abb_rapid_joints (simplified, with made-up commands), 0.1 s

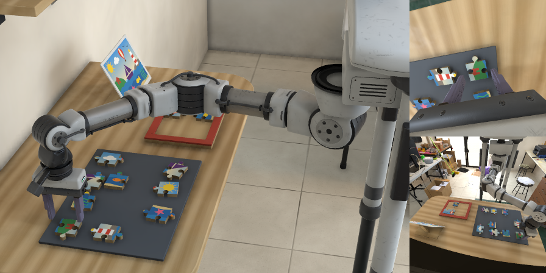R joints 19 88 -84 71 -93 95 -38, 842 172 54, -1 1 -100, 100 -1 -1, 59. Torso joints 629. Base. Camera 312 1278 1030, 15 -83 -54, -99 -17 -2
MoveAbsJ [19.4,88.1,-84.5,70.7,-92.9,94.6,-38.5], v10, fine, tool0;
g_MoveTo 59.2;
Set_torso [628.6];
Set_base [0.0,0.0,0.0];

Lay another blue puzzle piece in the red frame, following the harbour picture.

MoveAbsJ [19.6,87.9,-84.6,70.9,-93.1,94.3,-38.4], v30, fine, tool0;
